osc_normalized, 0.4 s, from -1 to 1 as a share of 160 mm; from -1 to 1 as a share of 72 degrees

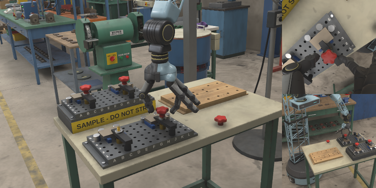R 608 299 108, 0 0 -100, -90 -44 0, 57, tips 0 -41 176, 30 125 157, 0 39 178, -30 122 159. Camera -29 1169 570, 60 -72 -35, -78 -63 -6

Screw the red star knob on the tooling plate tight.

[0.004, -0.002, -0.001, -0.003, -0.001, 0.240, 0.25, 0.000, 0.000, 0.000, 0.000, 0.000, 0.000, 0.000, 0.000, 0.000, 0.000, 0.000, 0.000]
